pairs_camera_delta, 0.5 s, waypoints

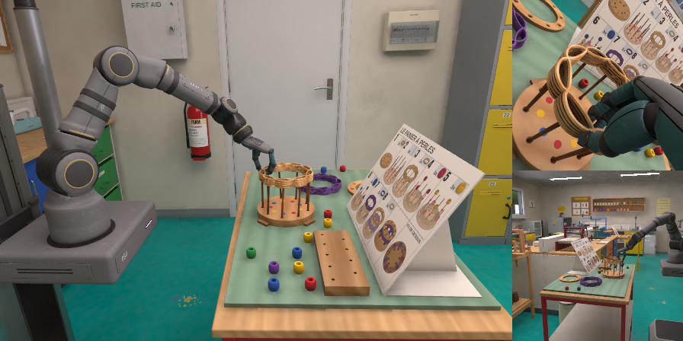R 26 3 1040, 9 94 33, 92 5 -38, 7, tips 13 28 105, 20 46 105, 5 49 105. Base. Camera 495, -3 -94 -33

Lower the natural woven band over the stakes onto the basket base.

position x=+2 y=+4 z=+5 rotation rx=+0.3 ry=-0.1 rz=+0.1 grip=-7 thumb thumb_x=+0 thumb_y=+12 thumb_z=-4 index index_x=-1 index_y=-6 index_z=-2 middle middle_x=+0 middle_y=-6 middle_z=-3 | base forward=+0 left=+0 turn_left=+0.0
